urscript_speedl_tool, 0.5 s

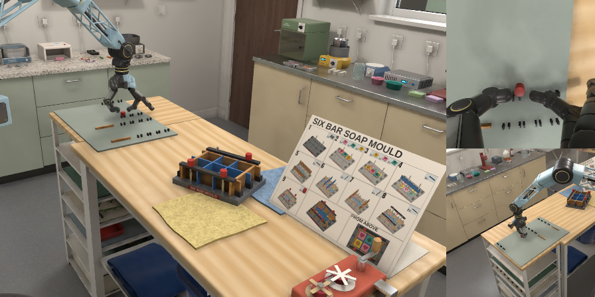R -418 650 1842, 0 100 -1, 89 0 45, 30, tips 0 -27 158, 30 124 157, 0 26 160, -30 124 157. Camera 681, 2 40 92, 100 -5 0

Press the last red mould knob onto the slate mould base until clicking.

speedl(in_tool([-0.001, 0.000, 0.010, -0.01, 0.00, 0.00]), a=5)
rq_move(212)
set_thumb([0.000, 0.009, 0.000])
set_index([0.000, 0.000, 0.000])
set_middle([0.000, -0.008, 0.001])
set_ring([0.000, 0.000, 0.000])
